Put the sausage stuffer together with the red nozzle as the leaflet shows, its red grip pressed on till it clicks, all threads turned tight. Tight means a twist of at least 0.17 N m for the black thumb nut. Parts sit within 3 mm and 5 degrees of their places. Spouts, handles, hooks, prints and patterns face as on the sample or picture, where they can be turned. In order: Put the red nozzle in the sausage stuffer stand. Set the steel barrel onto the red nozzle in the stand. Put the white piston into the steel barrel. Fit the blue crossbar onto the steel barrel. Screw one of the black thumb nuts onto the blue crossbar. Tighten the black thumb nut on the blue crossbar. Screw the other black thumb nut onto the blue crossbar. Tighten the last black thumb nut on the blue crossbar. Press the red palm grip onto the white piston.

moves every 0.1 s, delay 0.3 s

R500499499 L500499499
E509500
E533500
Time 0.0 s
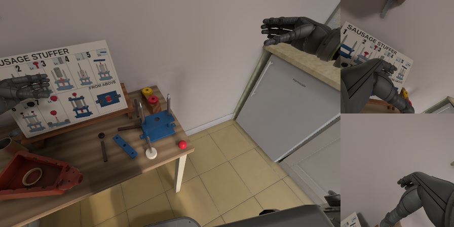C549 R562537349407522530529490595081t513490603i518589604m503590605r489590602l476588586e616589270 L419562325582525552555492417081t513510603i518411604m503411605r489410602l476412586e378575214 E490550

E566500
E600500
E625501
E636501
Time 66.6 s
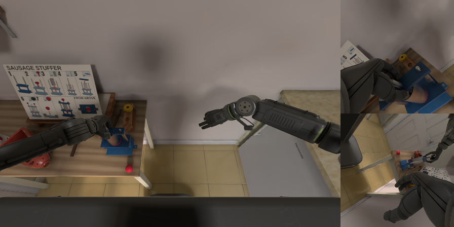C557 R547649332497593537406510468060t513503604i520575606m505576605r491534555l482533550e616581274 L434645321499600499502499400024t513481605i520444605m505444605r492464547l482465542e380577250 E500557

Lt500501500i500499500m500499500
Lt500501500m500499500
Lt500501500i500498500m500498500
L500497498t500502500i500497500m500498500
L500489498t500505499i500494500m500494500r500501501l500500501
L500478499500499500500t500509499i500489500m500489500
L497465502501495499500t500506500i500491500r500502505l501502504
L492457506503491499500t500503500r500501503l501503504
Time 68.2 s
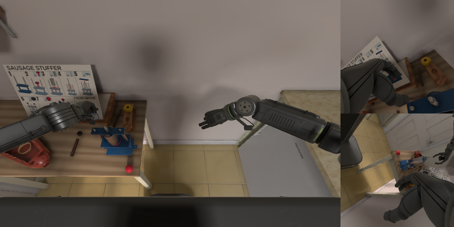C557 R547649332497593537406510468060t513503604i520575606m505576605r491534555l482533550e616581274 L420631331500600508530507405048t512491604i520431605m506431605r492466555l482467549e378570250 E500557

L452518500506476498500
L454521498505476497500
L458527497505476497500
L462533497505476496500
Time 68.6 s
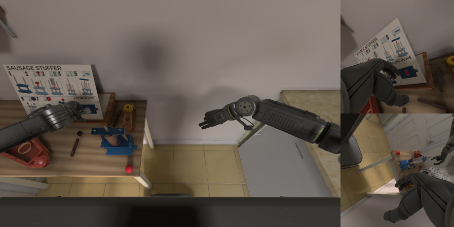C557 R547649332497593537406510468060t513503604i520575606m505576605r491534555l482533550e616581274 L404636334499599515555513417048t512491604i520431605m506431605r492466556l482467550e378570248 E500557

L467538498505477496500
L471541498505477495500
L474544499504477494500
L476547500504477493500e518533511
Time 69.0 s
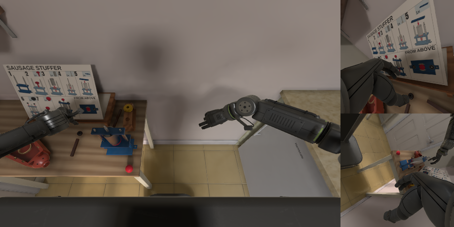C557 R547649332497593537406510468060t513503604i520575606m505576605r491534555l482533550e616581274 L390646334498598520576514436048t512491604i520431605m506431605r492466556l482467550e378573247 E500557

L477550501503477492500e521534513
L479553502504477492500e525536516
L480555503504478492500
L482556503504479492500
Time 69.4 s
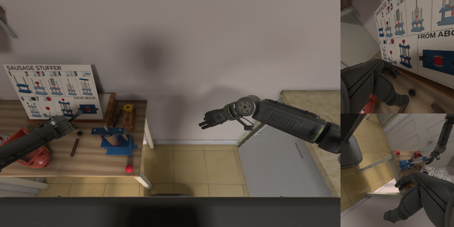C557 R547649332497593537406510468060t513503604i520575606m505576605r491534555l482533550e616581274 L381661334500597524590510458048t512491604i520431605m506431605r492466556l482467550e383583249 E500557

L485548502503483493500
L490537501502487495500
L495522500
hold
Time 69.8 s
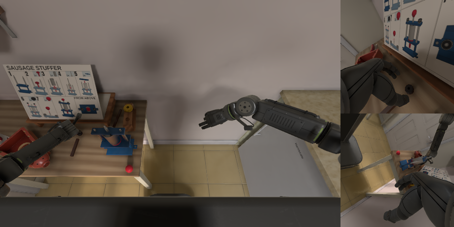C557 R547649332497593537406510468060t513503604i520575606m505576605r491534555l482533550e616581274 L374679335503596529598502482048t512491604i520431605m506431605r492466556l482467550e391594254 E500557

hold
hold
hold
hold
